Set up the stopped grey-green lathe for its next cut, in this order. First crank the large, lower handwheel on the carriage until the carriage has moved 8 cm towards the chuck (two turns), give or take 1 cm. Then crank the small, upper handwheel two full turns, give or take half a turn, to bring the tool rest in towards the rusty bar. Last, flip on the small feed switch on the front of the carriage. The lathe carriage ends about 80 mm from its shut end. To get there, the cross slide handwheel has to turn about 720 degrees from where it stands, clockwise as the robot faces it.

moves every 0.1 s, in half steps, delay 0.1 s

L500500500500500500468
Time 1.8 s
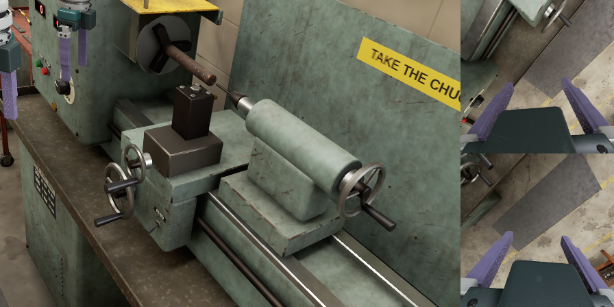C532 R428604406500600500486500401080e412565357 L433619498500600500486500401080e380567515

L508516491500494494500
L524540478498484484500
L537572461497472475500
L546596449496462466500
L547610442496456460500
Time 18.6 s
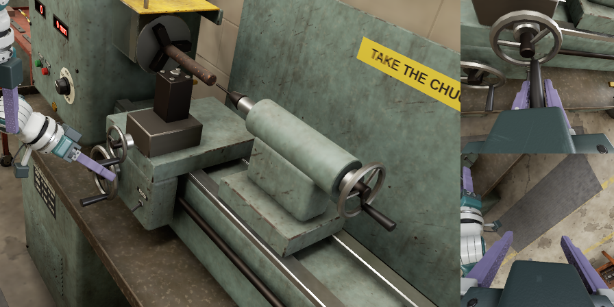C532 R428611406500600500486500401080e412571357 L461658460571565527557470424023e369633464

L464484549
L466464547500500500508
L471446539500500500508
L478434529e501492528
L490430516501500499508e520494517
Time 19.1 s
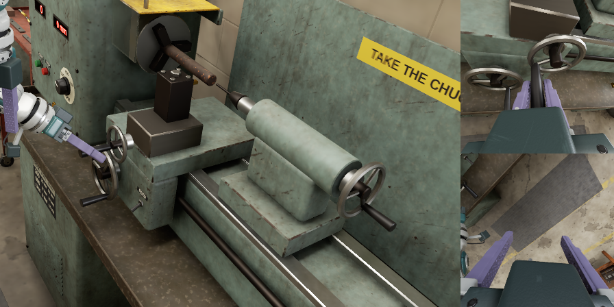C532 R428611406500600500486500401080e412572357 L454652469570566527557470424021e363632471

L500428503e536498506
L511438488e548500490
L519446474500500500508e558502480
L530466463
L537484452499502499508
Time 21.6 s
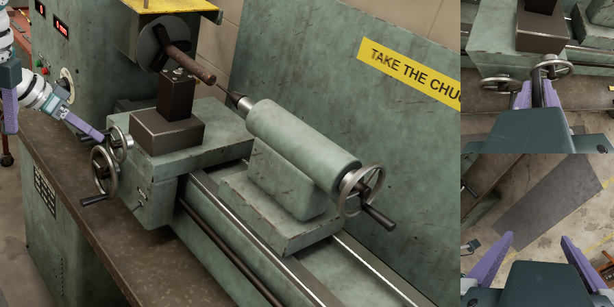C532 R428611407500600500486500401080e412571357 L453640470570566528558471424020e369631475

L536482454e550500476
L538502448499502499500
L537526450
L532542455500502500508
L523560464501500501508
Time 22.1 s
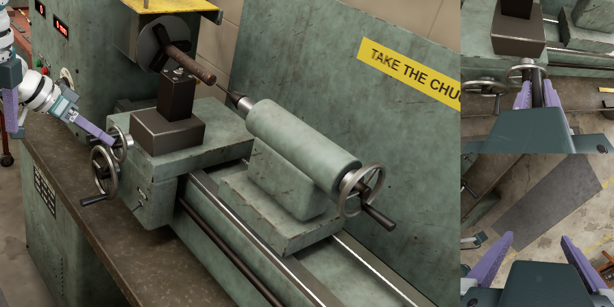C532 R428611407500600500486500401080e412571357 L461638461571565527557469424021e379631470

L516572474
L504576490
L493574502499500501508
L485560513
L481546517499500501511
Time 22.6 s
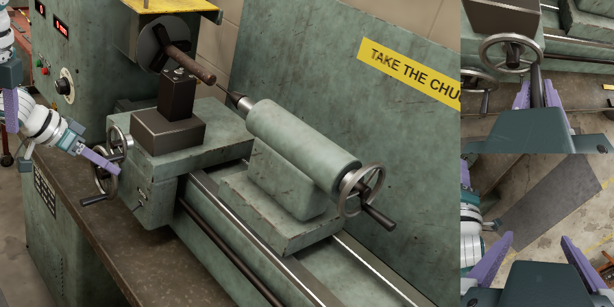C532 R428611406500600500486500401080e412571357 L464653457571565527557469424022e376632466

L482532516
L489516512
hold
hold
hold
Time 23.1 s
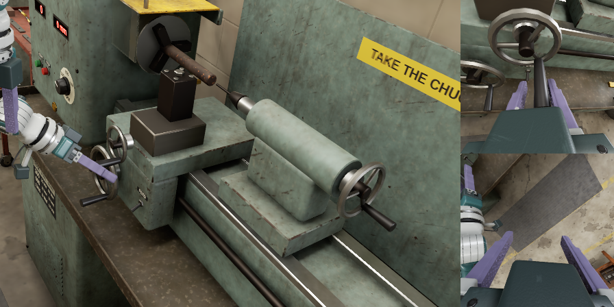C532 R428611406500600500486500401080e412571357 L462658459571565527557469424034e372632469

hold
L480488498
L463478490
L441482477503500500500e462502499
L431500470507500498466e452502495
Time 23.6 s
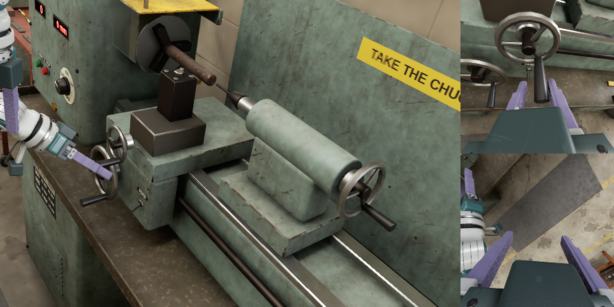C532 R428611406500600500486500401080e412571357 L458656458571565527557469424034e370632468

L444536477511498497500e452500493
L470570488514498494500e466502489
L507586501514498494500e493502487
L527590509514498494500e515504487
L540584519513498495500e534502485
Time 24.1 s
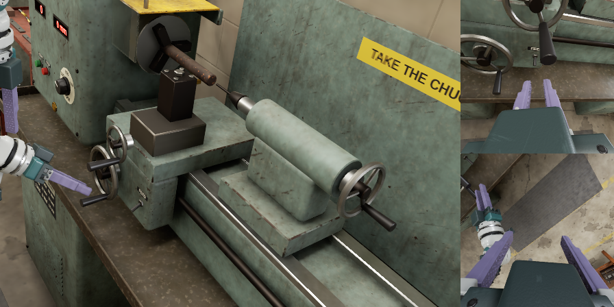C532 R428611406500600500486500401080e412572357 L451667455573559535558475422015e362633466

L547580523513498495500e546502483
L556570528513498495500
L562564531513498495500
L562554534510498496500
L559544531508498497500
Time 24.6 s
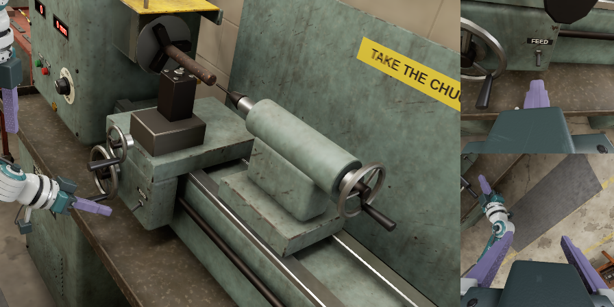C532 R428611406500600500486500401080e412571357 L463685461574552542558481421000e373633462

L550532529
L542524523
L533518518
L526516514
L517510508
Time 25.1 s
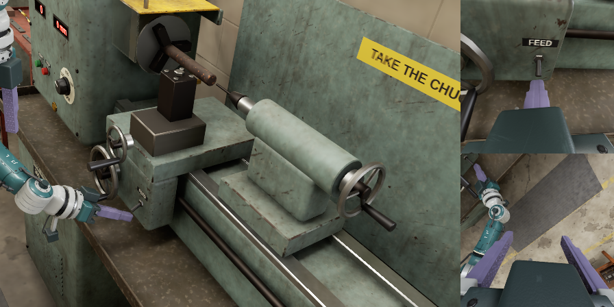C532 R428611406500600500486500401080e412571357 L474692467575550545559483421000e386630458

hold
hold
hold
L500492500
L500484500
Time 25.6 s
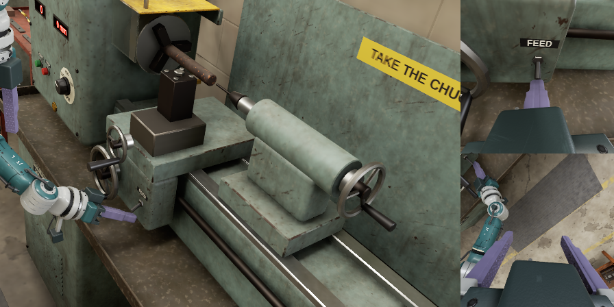C532 R428611406500600500486500401080e412571357 L475693468574550544559483421000e389629457

L497478497
L493478496
L493476496
L494476497
L499476499
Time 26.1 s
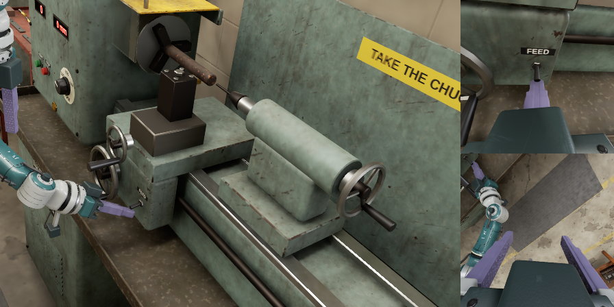C532 R428611406500600500486500401080e412571357 L474688467574550544559483421000e385630459

L501480501
L500488500
hold
hold
hold
L488492492
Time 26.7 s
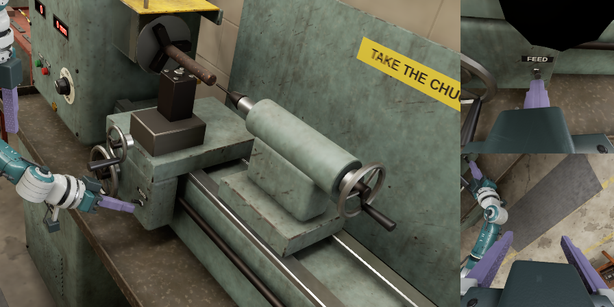C532 R428611406500600500486500401080e412571357 L474685467574550544559483421000e383631461

L474484484
L455478471
L447476466500498500540
L440476462501498499540
L440480462501500499540
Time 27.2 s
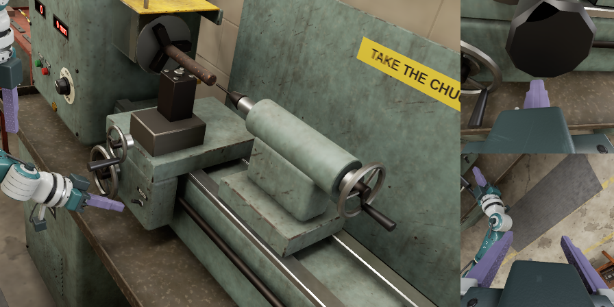C532 R428611406500600500486500401080e412571357 L467681462574550544559483421000e376633461

L444486463500500500540
L453488466500500500540e469502495
L465492475501498499540
L474496481501500499540
L484498490500500500540
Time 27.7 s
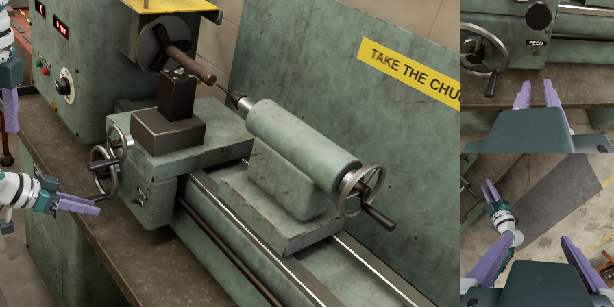C532 R428611406500600500486500401080e412571357 L455677454574550545559483421026e367634459

L493500496500500500540
L500500500500500500536
hold
hold
hold
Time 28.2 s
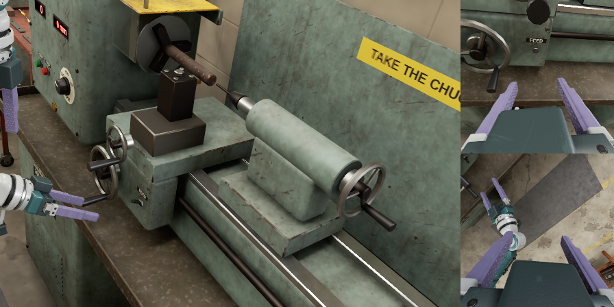C532 R428611406500600500486500401080e412571357 L453677453574550545559483421071e365634459

hold
hold
hold
hold
hold
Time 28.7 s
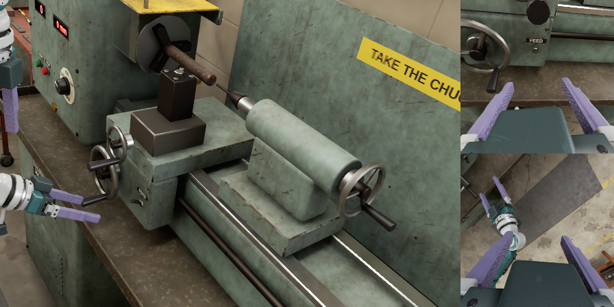C532 R428611406500600500486500401080e412571357 L453677453574550545559483421080e365634459

hold
hold
hold
hold
hold
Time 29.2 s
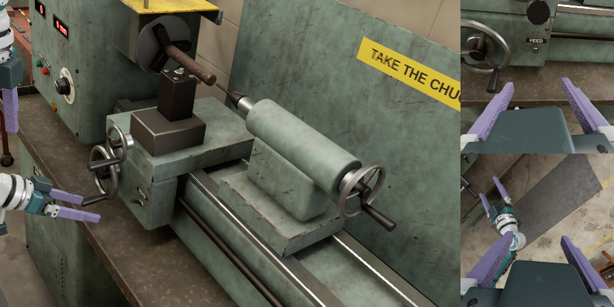C532 R428611406500600500486500401080e412571357 L453677453574550545559483421080e365634459

done
